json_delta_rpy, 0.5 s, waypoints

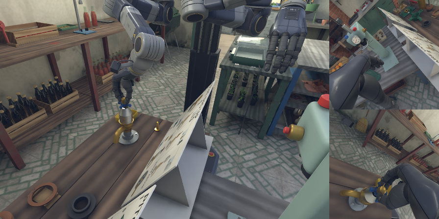R 542 -138 192, 0 0 -100, -25 -97 0, 15, tips 16 32 124, 23 61 125, 6 62 125, -10 40 65, -21 39 58. L 422 293 374, 0 0 -100, -100 0 0, 96, tips 15 12 123, 21 -106 124, 4 -106 125, -13 -107 122, -28 -104 102. Base. Camera 1022 224 546, -76 -32 -56, -41 91 4

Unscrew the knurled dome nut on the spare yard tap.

{"right": {"position": {"x": 0.0, "y": -0.3, "z": 0.3}, "rotation": {"roll": 0.0, "pitch": 0.2, "yaw": 38.0}, "grip": 0.00, "thumb": {"thumb_x": 2.7, "thumb_y": 25.5, "thumb_z": -9.9}, "index": {"index_x": -2.0, "index_y": -11.9, "index_z": -4.0}, "middle": {"middle_x": -1.2, "middle_y": -9.5, "middle_z": -4.5}, "ring": {"ring_x": 0.1, "ring_y": -0.1, "ring_z": -5.8}, "little": {"little_x": 0.5, "little_y": -0.2, "little_z": -3.9}}, "left": {"position": {"x": -0.6, "y": 0.4, "z": 0.2}}, "base": {"forward": -0.1, "left": 0.0, "turn_left": 0.0}}
